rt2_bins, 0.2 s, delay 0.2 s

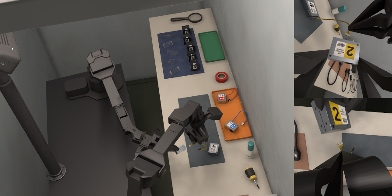R 391 -128 166, -3 -2 -100, -21 98 -1, 0. L 310 -134 155, 80 -49 -35, 4 -54 84, 49. Camera 203 -1044 1449, 3 68 -73, 97 -19 -14

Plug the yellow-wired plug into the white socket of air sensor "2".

0 127 128 128 128 128 128 255 127 126 128 127 126 125 105
